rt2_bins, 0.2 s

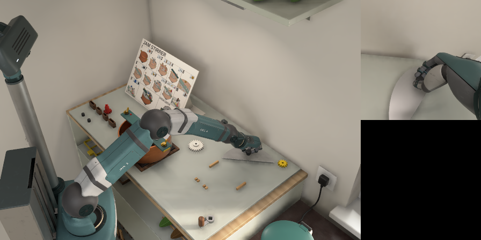R 731 301 42, 3 36 -93, 100 -6 1, 12, tips 16 33 124, 23 56 125, 6 65 125. Base. Camera 261 -898 1270, 12 76 -64, 98 -18 -4

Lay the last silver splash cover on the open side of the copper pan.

0 127 128 128 109 130 149 255 128 131 127 128 127 128 128 125 127 128 128 128
